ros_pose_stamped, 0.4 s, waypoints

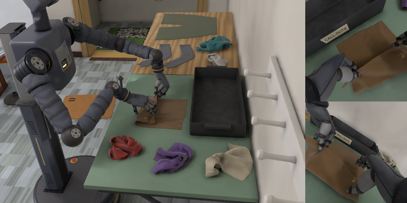R 501 -12 60, 19 18 -96, 98 6 21, 80, tips 15 -1 124, 21 94 125, 4 94 125, -13 95 122, -28 94 107. L 532 149 49, -48 -21 -85, -88 5 48, 0, tips 13 -44 124, 21 -52 126, 3 -50 125, -13 -48 122, -28 -50 109. Base. Camera 801 -1345 1019, -16 82 -55, 99 15 -6
right_pose: {position: {x: 0.5006, y: -0.0123, z: 0.0604}, orientation: {x: 0.673, y: 0.727, z: 0.134, w: 0.008}}
right_gripper: {position: 0.0801}
right_thumb: {thumb_x: 0.0150, thumb_y: -0.0008, thumb_z: 0.1245}
right_index: {index_x: 0.0213, index_y: 0.0942, index_z: 0.1253}
right_middle: {middle_x: 0.0037, middle_y: 0.0944, middle_z: 0.1253}
right_ring: {ring_x: -0.0128, ring_y: 0.0950, ring_z: 0.1216}
right_little: {little_x: -0.0277, little_y: 0.0941, little_z: 0.1074}
left_pose: {position: {x: 0.5323, y: 0.1494, z: 0.0492}, orientation: {x: 0.680, y: -0.681, z: -0.098, w: 0.253}}
left_gripper: {position: 0.0000}
left_thumb: {thumb_x: 0.0134, thumb_y: -0.0437, thumb_z: 0.1244}
left_index: {index_x: 0.0215, index_y: -0.0521, index_z: 0.1262}
left_middle: {middle_x: 0.0028, middle_y: -0.0504, middle_z: 0.1251}
left_ring: {ring_x: -0.0126, ring_y: -0.0478, ring_z: 0.1217}
left_little: {little_x: -0.0278, little_y: -0.0496, little_z: 0.1093}
base: {forward: 0.0000, left: 0.0000, turn_left: 0.000}

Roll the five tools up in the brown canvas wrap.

right_pose: {position: {x: 0.5019, y: -0.0127, z: 0.0598}, orientation: {x: 0.673, y: 0.727, z: 0.134, w: 0.008}}
right_gripper: {position: 0.0800}
right_index: {index_x: 0.0212, index_y: 0.0945, index_z: 0.1253}
right_middle: {middle_x: 0.0038, middle_y: 0.0946, middle_z: 0.1253}
right_ring: {ring_x: -0.0127, ring_y: 0.0953, ring_z: 0.1216}
right_little: {little_x: -0.0279, little_y: 0.0962, little_z: 0.1071}
left_pose: {position: {x: 0.5382, y: 0.1503, z: 0.0492}, orientation: {x: 0.686, y: -0.684, z: -0.080, w: 0.236}}
left_gripper: {position: 0.0135}
left_thumb: {thumb_x: 0.0152, thumb_y: -0.0329, thumb_z: 0.1242}
left_index: {index_x: 0.0211, index_y: -0.0600, index_z: 0.1246}
left_middle: {middle_x: 0.0047, middle_y: -0.0595, middle_z: 0.1252}
left_ring: {ring_x: -0.0126, ring_y: -0.0573, ring_z: 0.1217}
left_little: {little_x: -0.0279, little_y: -0.0597, little_z: 0.1094}
base: {forward: 0.0002, left: 0.0000, turn_left: -0.001}
